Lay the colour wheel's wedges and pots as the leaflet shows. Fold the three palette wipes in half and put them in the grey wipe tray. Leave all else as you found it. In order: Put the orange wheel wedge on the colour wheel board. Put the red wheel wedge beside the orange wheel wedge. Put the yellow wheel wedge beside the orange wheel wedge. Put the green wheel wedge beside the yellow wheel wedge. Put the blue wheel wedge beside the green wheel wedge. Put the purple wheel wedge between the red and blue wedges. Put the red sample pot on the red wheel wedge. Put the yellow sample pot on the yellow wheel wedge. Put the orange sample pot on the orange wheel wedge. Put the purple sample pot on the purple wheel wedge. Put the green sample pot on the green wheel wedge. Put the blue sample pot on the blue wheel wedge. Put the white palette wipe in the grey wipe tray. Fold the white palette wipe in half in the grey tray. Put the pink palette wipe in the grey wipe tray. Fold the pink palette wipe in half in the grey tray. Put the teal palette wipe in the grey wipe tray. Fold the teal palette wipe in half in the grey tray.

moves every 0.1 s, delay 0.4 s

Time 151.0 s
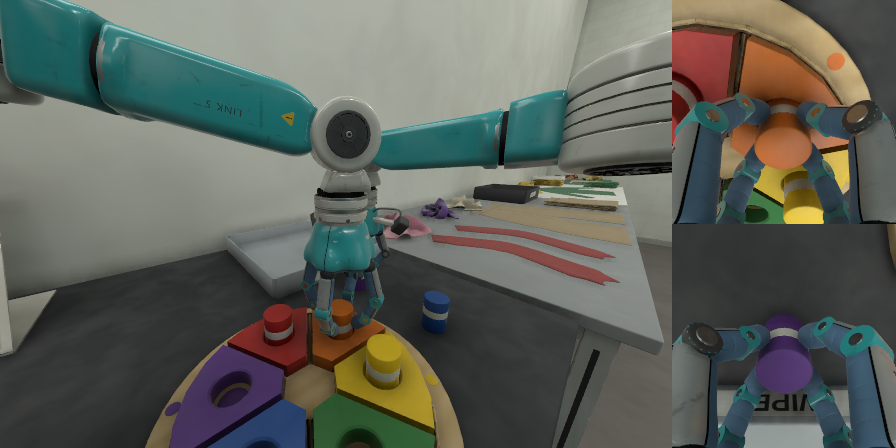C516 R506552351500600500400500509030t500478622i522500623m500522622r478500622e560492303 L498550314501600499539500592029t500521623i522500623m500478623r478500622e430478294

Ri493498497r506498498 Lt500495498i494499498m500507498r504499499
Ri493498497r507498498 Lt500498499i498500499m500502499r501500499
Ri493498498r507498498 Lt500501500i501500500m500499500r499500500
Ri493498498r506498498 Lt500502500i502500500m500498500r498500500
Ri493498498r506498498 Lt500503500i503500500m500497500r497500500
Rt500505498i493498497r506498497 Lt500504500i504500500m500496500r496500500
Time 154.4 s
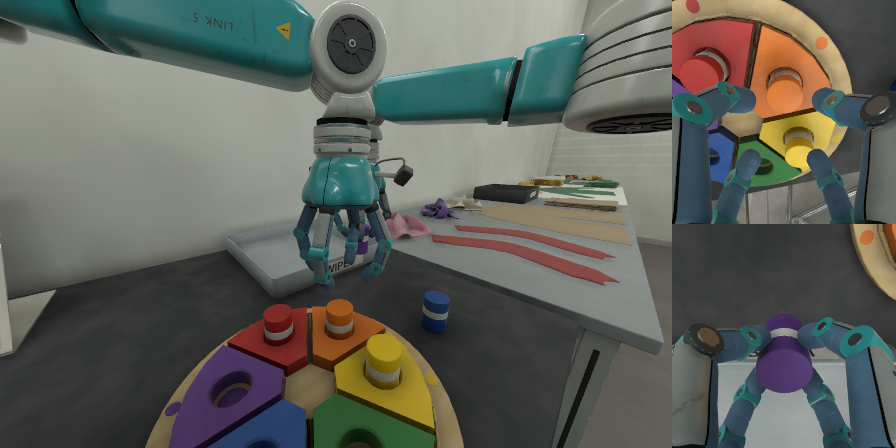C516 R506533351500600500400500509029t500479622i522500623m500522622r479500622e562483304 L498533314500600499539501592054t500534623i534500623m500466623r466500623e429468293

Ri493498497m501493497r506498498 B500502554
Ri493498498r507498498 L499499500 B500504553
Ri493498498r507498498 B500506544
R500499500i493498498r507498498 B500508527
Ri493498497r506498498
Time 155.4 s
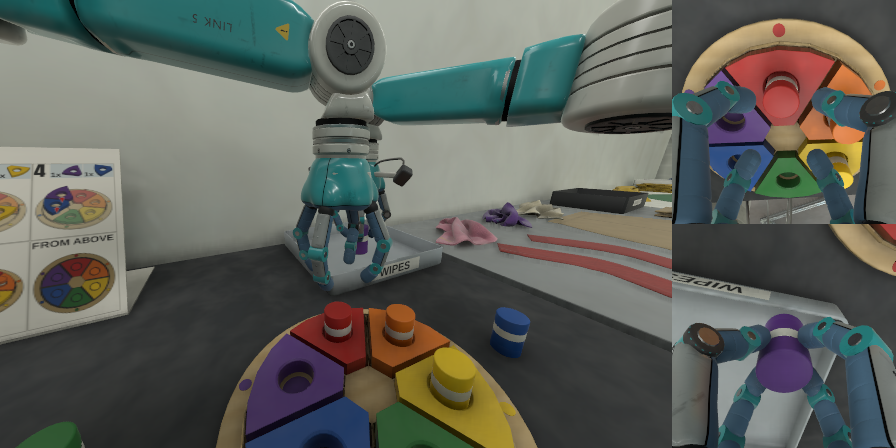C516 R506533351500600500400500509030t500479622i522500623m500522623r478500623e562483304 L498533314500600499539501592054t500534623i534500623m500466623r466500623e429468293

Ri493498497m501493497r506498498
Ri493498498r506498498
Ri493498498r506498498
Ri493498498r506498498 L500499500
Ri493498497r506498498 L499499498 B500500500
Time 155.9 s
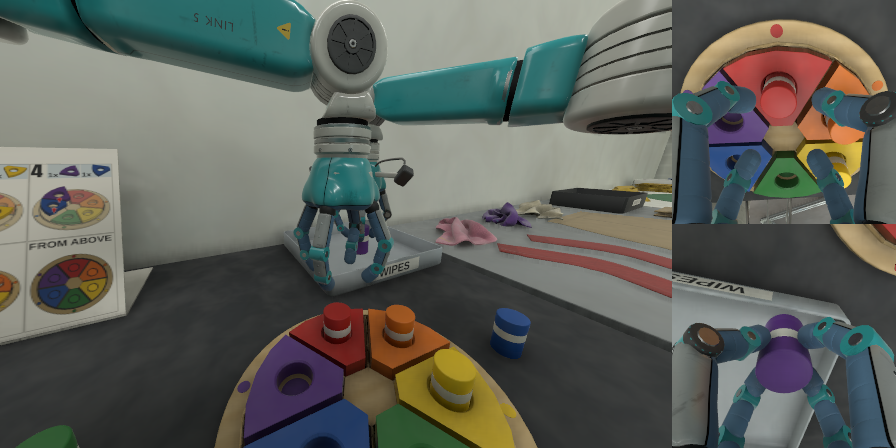C516 R506533351500600500400500509030t500479622i522500622m500522622r478500622e562483304 L498533314500600499539501592054t500534623i534500623m500466623r466500623e429468293

Ri493498497r506498498 L497499496500501500500
R499499499i493498497r506498498 L493499496500502500500
R499498494i493498498r506498498 L490498492500503500500
R497497490500499500500i493498498r506498498 L487497489500504500500
R495498489500498500500i493498498r506498498 L483499489500506500500
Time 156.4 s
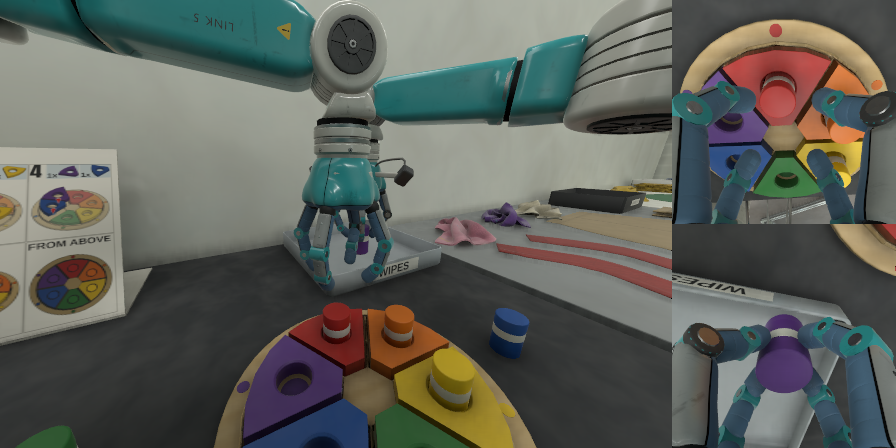C516 R506533351500600500400500509030t500479622i522500623m500522622r478500622e562483304 L498533313500600499539501592054t500534623i534500623m500466623r466500623e429468293

R493499486500497500500i493498497r506498498 L481500487500507500500
R493498480500497500500i493498497r506498498 L480499485500506500500
R492498476500497500500i493498497r506498498 L479498484500506500500
R491498476500497500500i493498497r506498498 L479498485500507500500
R491499476500497500500i493498498r506498498 L479499486500507500500
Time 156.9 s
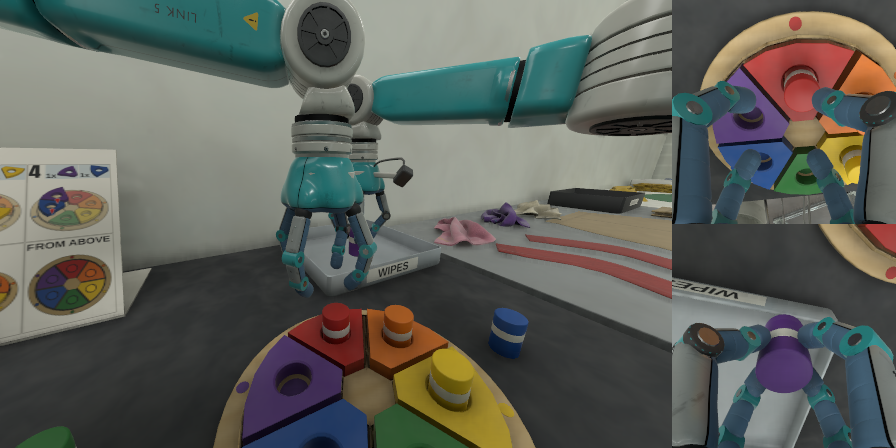C516 R505533348500600500400500507030t500479622i522500623m500522622r478500622e563483304 L492533310500600499545501589054t500534623i534500623m500466623r466500623e422468293

R491498476500497500500i493498498r506498498 L480499486500507500500
R491498476500497500500i493498498r506498498 L480499485500507500500
R490498475500496500500i493498497m501493498r506498498 L479499485499507500500
R490498475500496500500i493498497m501493498r506498498 L479499485499507500500
R491498476500497500500i493498497m501493498r506498498 L480498486500507500500
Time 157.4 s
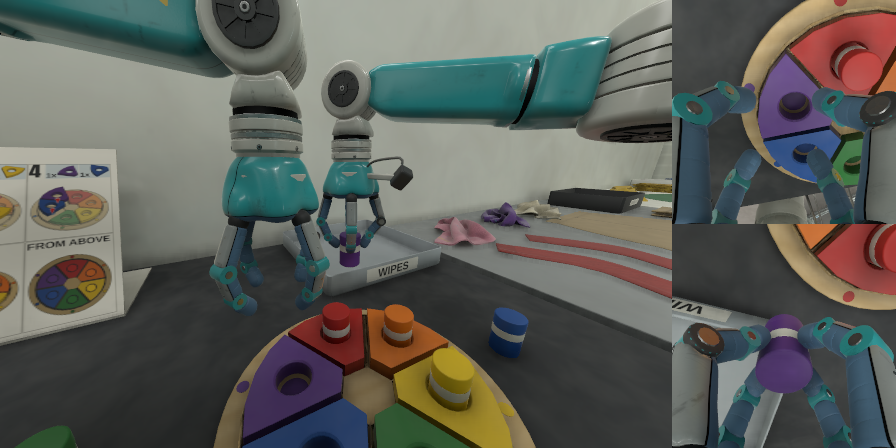C516 R500533336500600500400500501030t500479622i522500623m500522622r478500622e566485304 L480533302500600500557500582054t500534623i534500623m500466623r466500623e408466290

R492499476499497500500i493498497m501493497r506498498 L480498486500507501500
R491499475499497500500i493498497r507498498e498499500 L480499485500507501500
R491498476500497500500i492498497m501492497r507498498 L480499485500507500500
R491498476500497500500i492498497m501492497r507498498 L480499485500507500500
R491498476500497501500i492498497m501492497r507498497 L480498486500507500500
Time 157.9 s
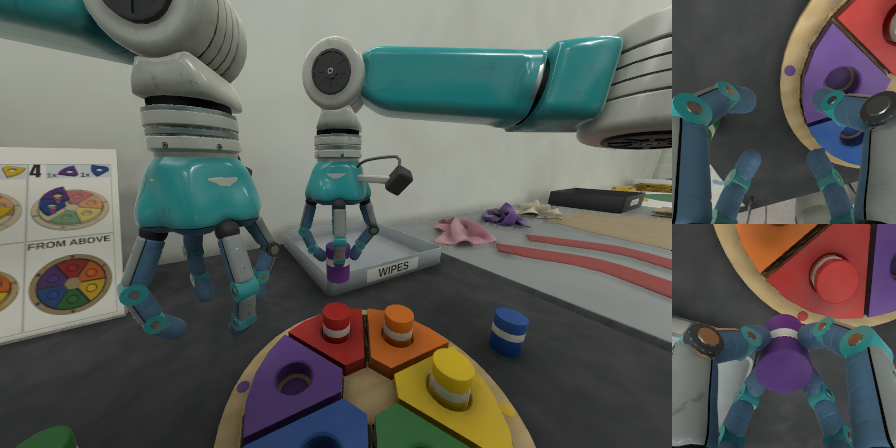C516 R496533324500600500400500495030t500479622i522500623m500522623r478500622e566486304 L470533295500600500567500575054t500534623i534500623m500466623r466500623e399466287

R491498475500496501500i492498497m501492497r507498497 L480498486500506500500
R491498476500496500500i492498497m501492497r507498497 L480499486500506500500
R491498476500497500500i492498497m501492497r507498497 L479499485500507500500
R491500476500497500500i492498497m501492497r507498497 L480500486500507500500e481496485
R491503477500496500500i492498497m501492497r507498498 L482503487500507500500
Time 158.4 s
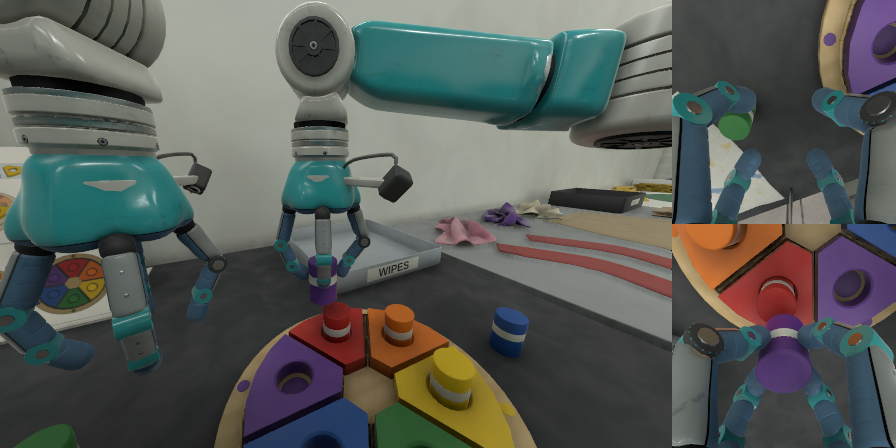C516 R491533310500600500401500489030t500479622i522500623m500522622r478500622e563487304 L458533287500600500577500564054t500534623i534500623m500466623r466500623e386465280

R493508481i492498497m501492497r507498498 L485509489500506500500
R496516489500499500500i492498497m501492497r507498498 L489515492499503500500
R498519495i492498497m501492497r507498497 L494517495
R499515498i492498497m501492497r507498497 L498514498
R500508498i492498497m501492497r507498497 L500509499
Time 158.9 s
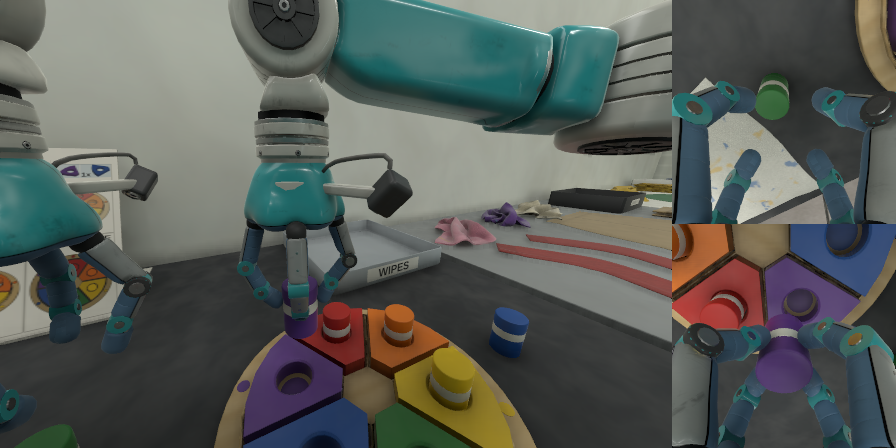C516 R487533299500600500402500482030t500479622i522500623m500522622r478500622e559488304 L448534280500600500583500555054t500534623i534500623m500466623r466500623e378464274

Ri492498497m501492497r507498497
Ri492498497m501492497r507498497
R500499500i492498497m501492497r507498497
Ri492498497m501492497r507498497
Ri492498497m501492497r507498497
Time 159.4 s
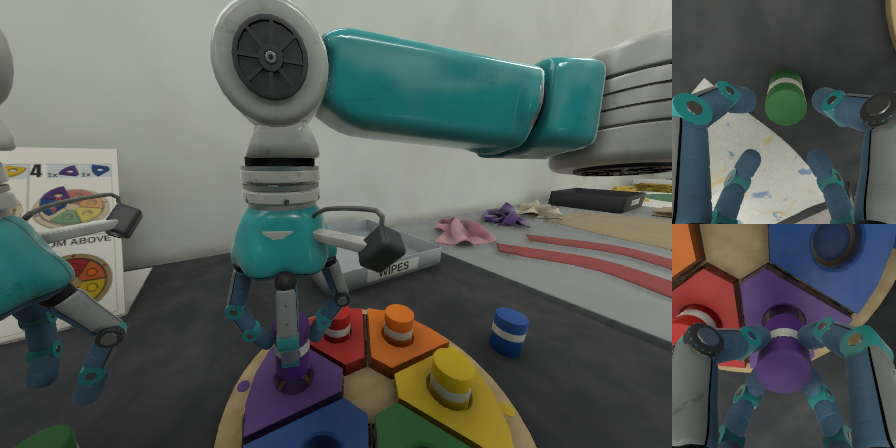C516 R485541296500600500402500482030t500479622i522500623m500522622r478500622e558492303 L445541278500600499585500553054t500534623i534500623m500466623r466500623e375469272

Ri492498497m501492497r507498497
Ri492498497m501492497r507498498
R500499499i492498497m501492497r507498498
R500500499500500499500i492498497m501492497r507498498
R500501499i492498497m501492497r507498497
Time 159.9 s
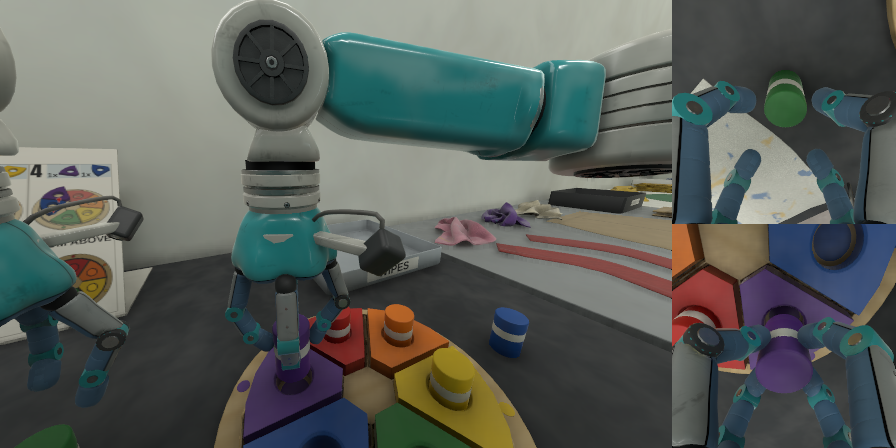C516 R485542296500600500402500482030t500479622i522500623m500522622r478500622e558493303 L445542278500600499585500553054t500534623i534500623m500466623r466500623e375469272

R500502500499500499500i492498497m501492497r507498497
R500502500499500499500i492498497m501492497r507498497
R500501500i492498497m501492497r507498497
R500501499500500499500i492498497m501492497r507498497
R500502499i492498497m501492497r507498497
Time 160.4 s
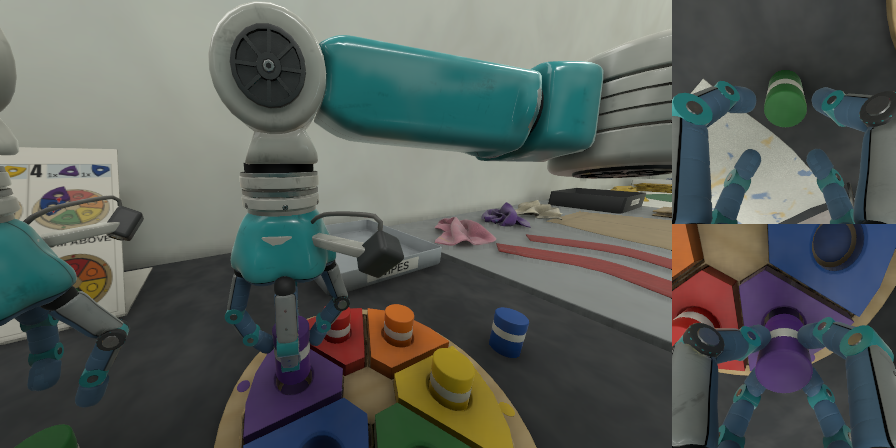C516 R485542296501600500402501482030t500479622i522500623m500522622r478500622e557493303 L445542278500600499585500553054t500534623i534500623m500466623r466500623e375469272

R500503499i492498497m501492497r507498497
R500503499i492498497m501492497r507498498
R500503499i492498497m501492497r507498498
R500503499t500506497i492498497m501492497r507498498
R500503499i492498497m501492497r507498497
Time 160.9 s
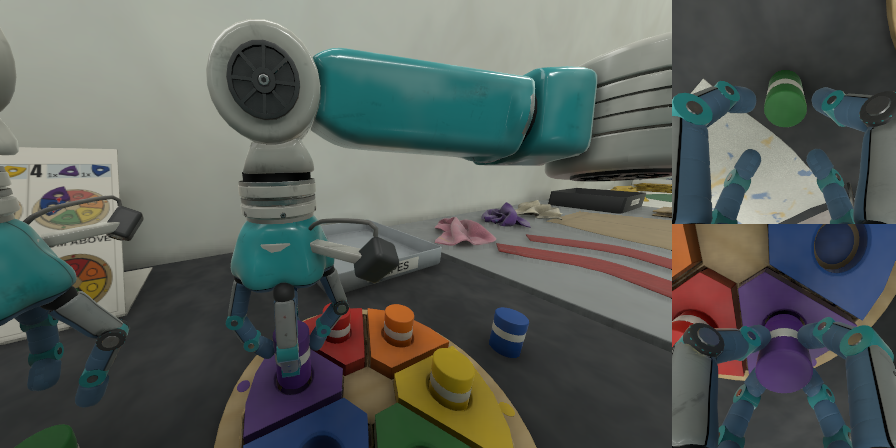C516 R485544296502600499402502482030t500479622i522500623m500522622r478500622e557494302 L445542278500600499585500553054t500534623i534500623m500466623r466500623e375469272

R500503499i492498497m501492497r507498497
R500503499i492498497m501492497r507498497
R500504499t500505498i492498497m501492497r507498498
R500504500i492498497m501492497r507498498
R500503500i492498497m501492497r507498498
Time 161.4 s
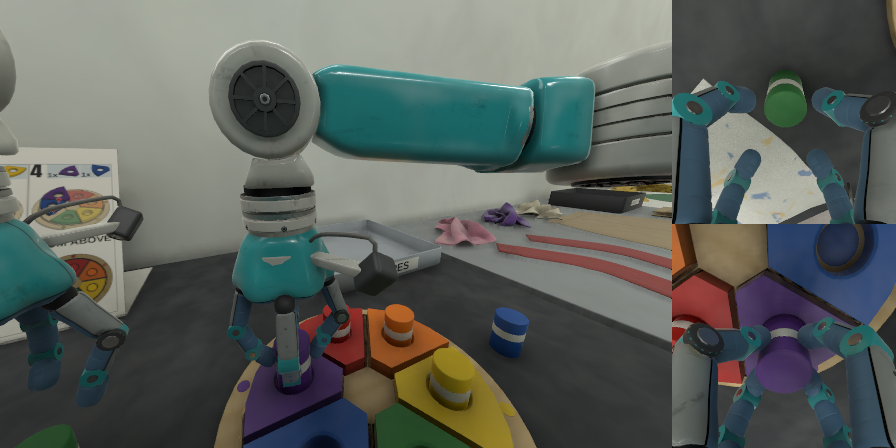C516 R485547296502600499402502482030t500479622i522500623m500522622r478500622e557495302 L445542278500600499585500553054t500534623i534500623m500466623r466500623e375469272

R500502499i492498497m501492497r507498497
R500502499i492498497m501492497r507498497
R500498499t500506498i491498497m501491497r508498497
Rt500507497i490498496m501491496r509498497
Ri490498496m501490496r509498497
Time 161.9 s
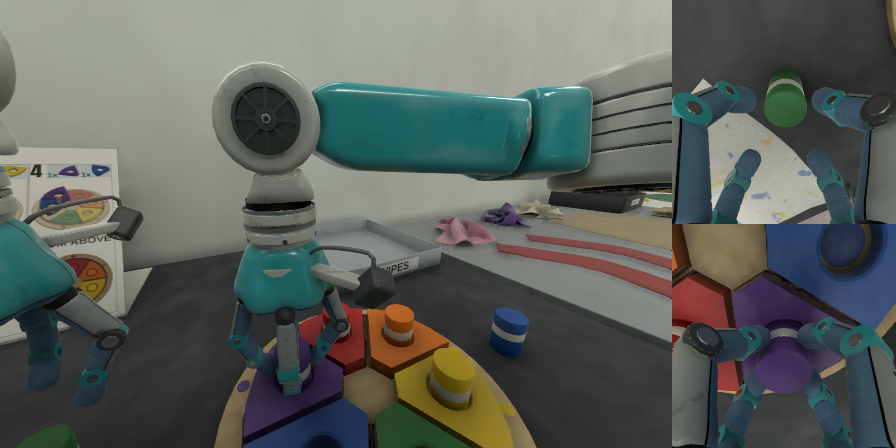C516 R485549296502600499402502482030t500479622i522500623m500522622r478500622e557496302 L445542278500600499585500553054t500534623i534500623m500466623r466500623e375469272

Ri490498496m501490496r509498496
Ri490498496m501490496r509498496
Ri490498496m501490496r509498496
R500499500t500505498i492499497m501492497r507499498
Rt500502499i497499499m500497499r503499499 L500502499
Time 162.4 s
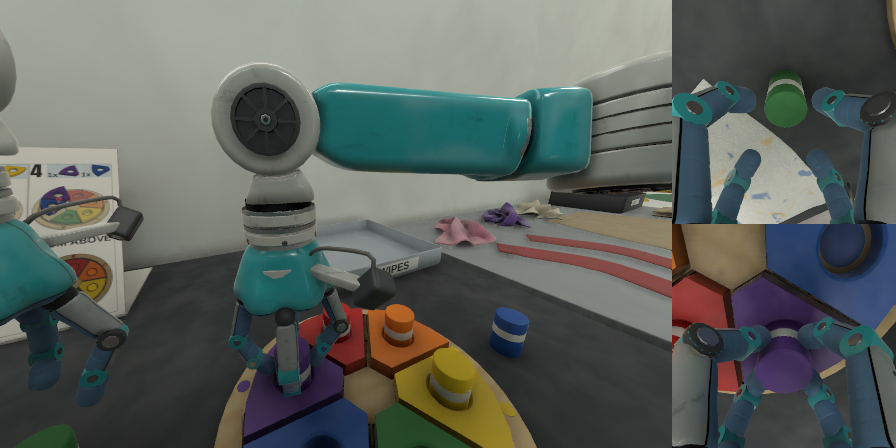C516 R485549296502600499402502482029t500479622i521500623m500522622r479500622e557496302 L445542278500600499585500553054t500534623i534500623m500466623r466500623e376469272

Rt500499500i501500500m500501500r499500500 L500505499
Rt500498500i502500500m500502500r498500500 L501510499
Rt500497500i503500500m500503500r497500500 L501514499
Rt500496500i504500500m500504500r496500500 L501516499
Rt500491500i510500500m500509500r491500500 L501516500
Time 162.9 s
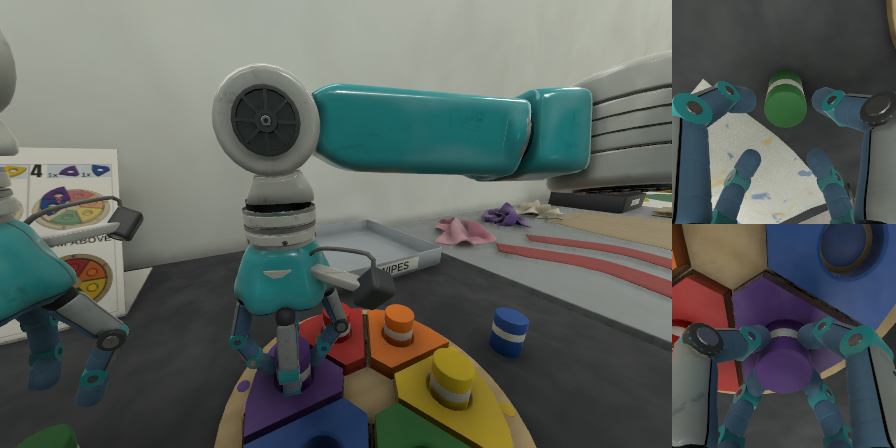C516 R485549296502600499402502482030t500478622i522500623m500522622r478500622e557496302 L445542278500600500585500553054t500534623i534500623m500466623r466500623e375470273

Rt500492501r491500501 L501513499
Rt500494501m500507501 L501508499
Rt500497501 L500504499
hold
Rm500501500
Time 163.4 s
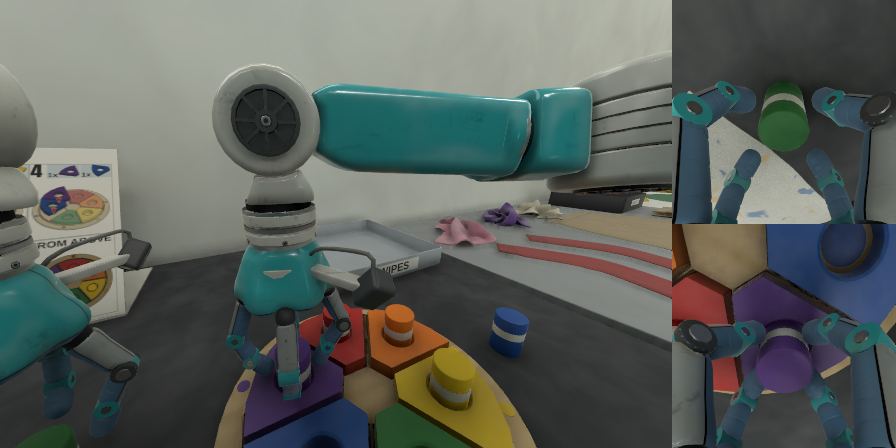C516 R485549296502600499402502482040t500473622i527500623m500527622r474500622e557496302 L446550278500600499585500553054t500534623i534500623m500466623r466500623e376476274

hold
Lt500497500i497500500m500503500r504500500
Lt500489500i489500500m500512500r512500500
Lt500489500i488500500m500512500r512500500
Lt500489500i488500500m500512500r511500500
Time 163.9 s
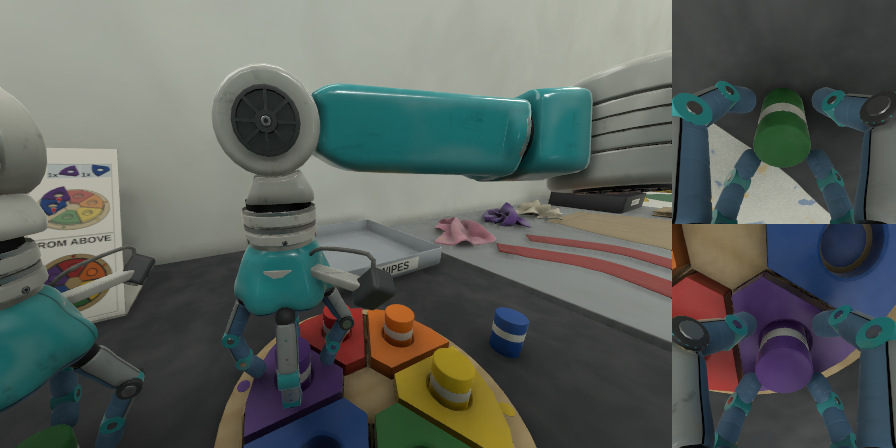C516 R485549296502600499402502482053t500467623i533500623m500533623r467500623e557496302 L446553278500600499585500553054t500534623i534500623m500466623r466500623e377478274

Lt500497499i495500498m500505498r506500498
Lt500494498i491500496m500509496r510500496
Lt500492496i487500494m500513494r514500494
Lr512500495
Lt500495498i492500497m500507497r508500497
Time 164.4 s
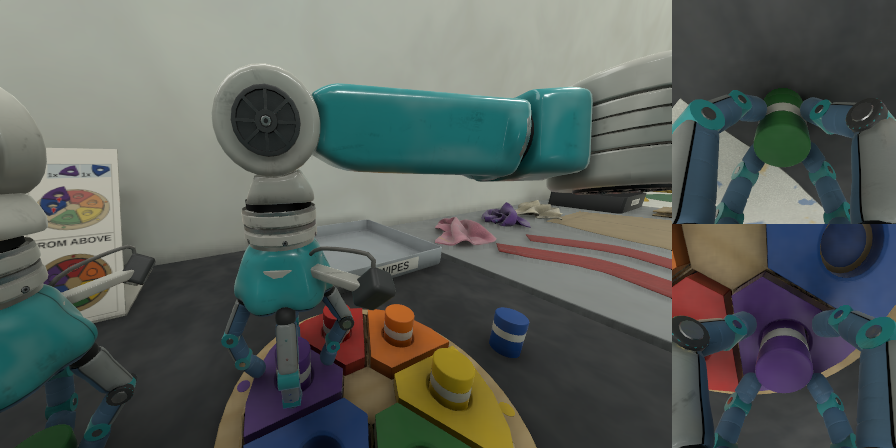C516 R485549296502600499402502482053t500467623i534500623m500534623r467500623e557496302 L446553278500600499585500553033t500523623i523500623m500477623r477500624e377478274

hold
hold
R500495499
R500492499
R500487499
R500483499
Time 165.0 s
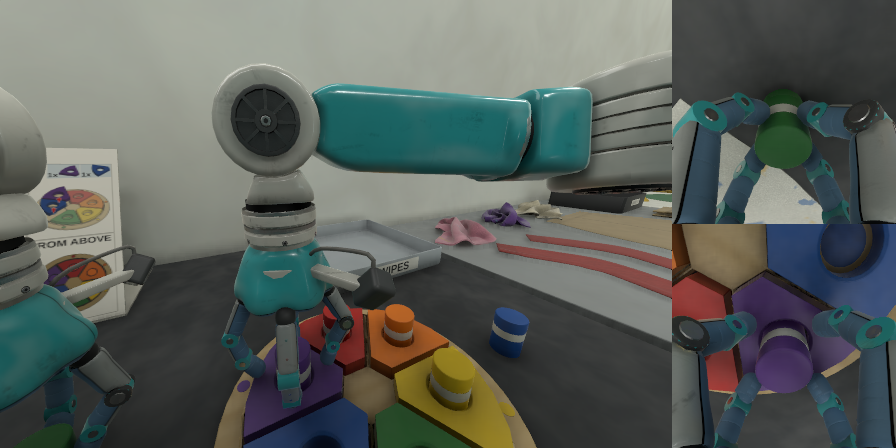C516 R485549296502600499402502482053t500467623i534500623m500534623r467500623e557496302 L446553278500600499585500553030t500521622i522500622m500478622r479500623e377478274

R500477499
R502474500 L501498500
R508474502500501500500 L501495500
R517476504500503500500 L500492499
R530485506500504500500 L500488499
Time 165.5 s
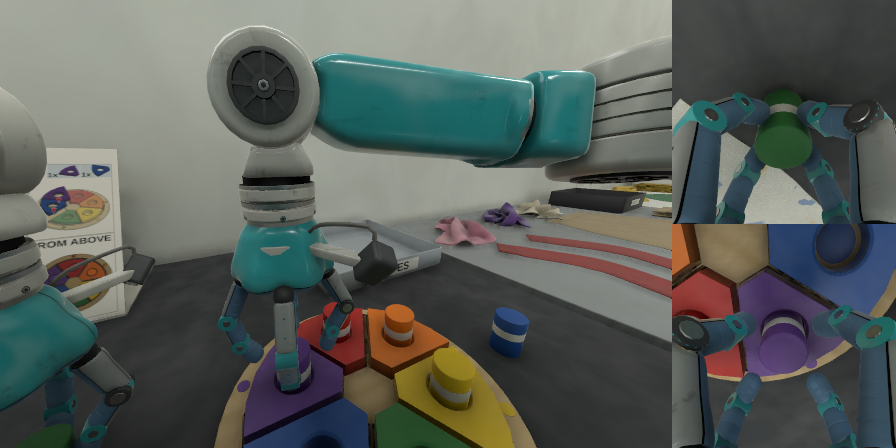C516 R485543296502600499402502482053t500467623i534500623m500534623r467500623e557494302 L446553278500600499585500553030t500521622i522500622m500478622r479500623e377478274

R540493509501505500500 L500485499
R545498510500506500500 L500480499
R545499510500507500500 L500477499
R544499510500507500500 L500475499
R544499510501506500500 L501474499e500481497
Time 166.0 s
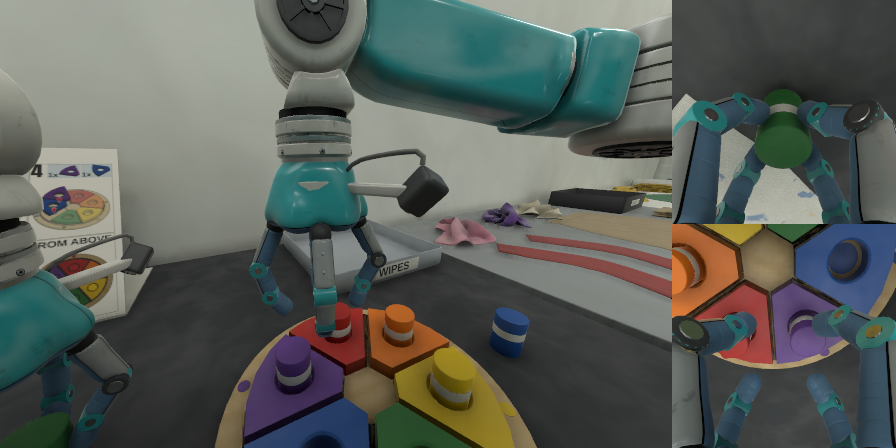C516 R495533299502600499401502486053t500467623i534500623m500534623r467500623e564488304 L446549278500600500585500553030t500521622i522500622m500478622r479500623e377476274

R544499510501506500500 L508475499500501500500e508483503
R544499510500506500500 L516478499500502500500t500494498i490500497m501509497r510500496e513486509
R544498510500506500500 L526487499500504500500t500493497i489500496m501511496r511500495
R544499510500506500500 L535495499500506500500t500492497m501511496r512500495
R544499510500506501500 L540498499500507500500i488500495m501511496
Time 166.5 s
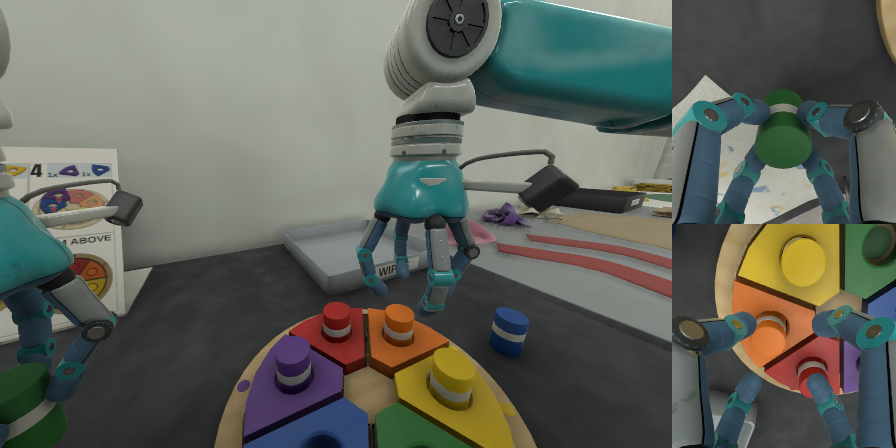C516 R519533305501600500400501498053t500467623i534500623m500534623r467500623e588489301 L446537278500600500585500553030t500521622i522500622m500478622r479500623e376468272

R543500510500506500500 L540499499500506500500t500494497i490500496m501509497r510500496
R536505508501505500500 L540499499501506500500t500495498i492500497m501507498r508500497
R527511506501504500500 L540499499501506500500m501507498
R516513503 L540499499500506500500m501507497
R506512501500501500500 L540499499500506500500m501507497e542500511
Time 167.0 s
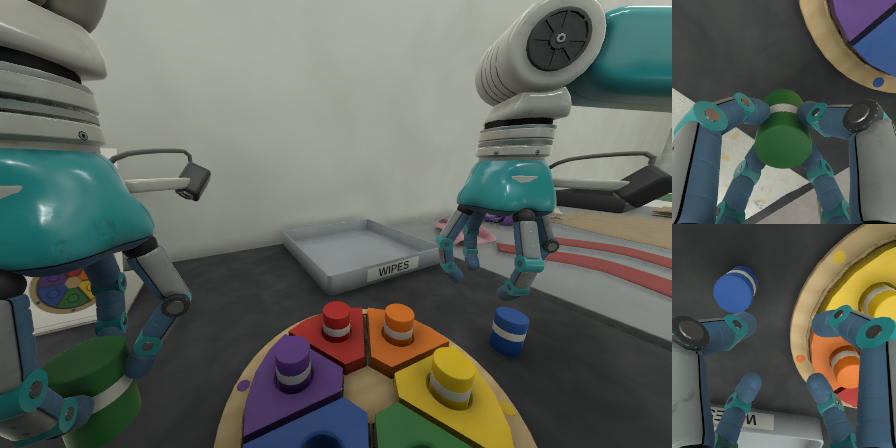C516 R544533312500600500401500511053t500467623i534500623m500534623r467500623e613486289 L465532278500600499590500544029t500521622i522500622m500478622r479500623e394465285

R500509499 L539499499500507500500e541499508
R500506499 L540498499501507500500
R500503499 L540499499501506499500
L540499499500506499500
L540499499500506500500
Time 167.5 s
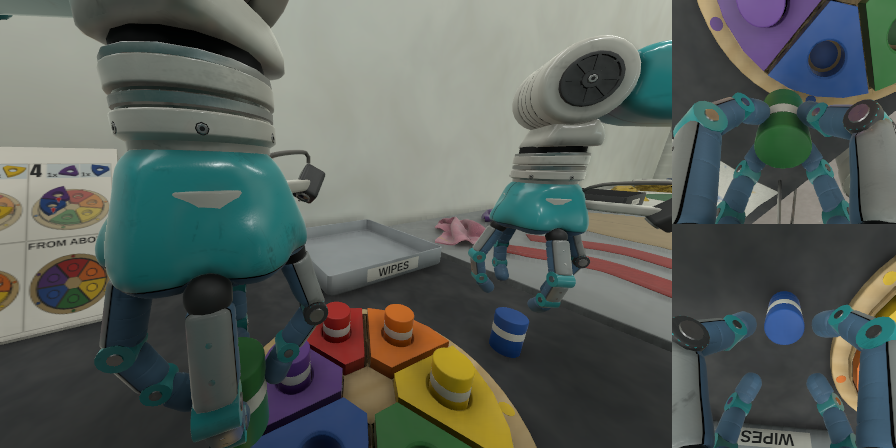C516 R552539314500600500401500515053t500467623i534500623m500534623r467500623e619488284 L485533278500600500594500534030t500521622i522500623m500478623r479500623e413466291

L538499499500506500500
L530505499501505499500
L520511499501504499500
L510514499
L504514499
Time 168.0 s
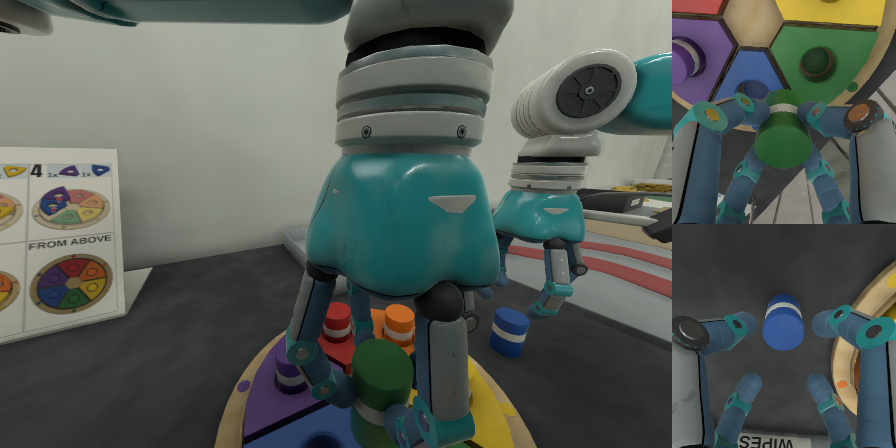C516 R552541314500600500401500515053t500467623i534500623m500534623r467500623e619489284 L508533278499600500598501522030t500521622i522500623m500478623r479500623e439468293

L500513499m501507498
L500510499m501507498
L500507499m501507498r508500497
L500504499m501507497
Lm501507497
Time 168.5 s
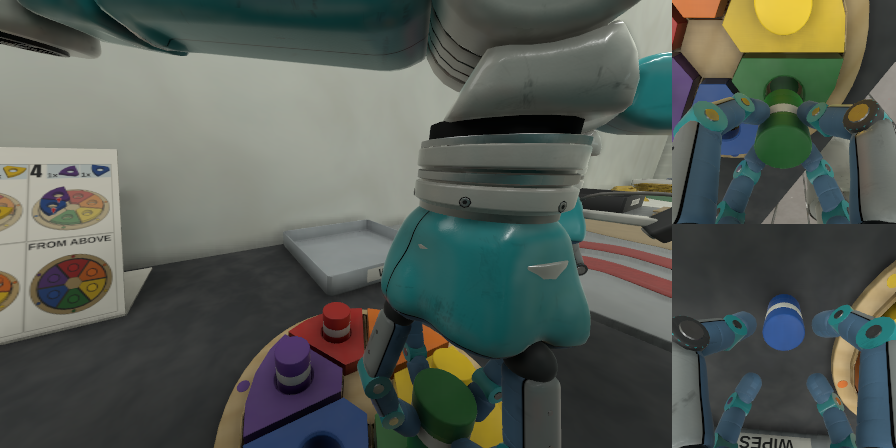C516 R552541314500600500401500515053t500467623i534500623m500534623r467500623e619489284 L514540278500600500598500518030t500521622i522500623m500478623r479500623e444471292

Lm501507497
Lm501507497
L500499500m501507497
Lm501507497
Lm501507498
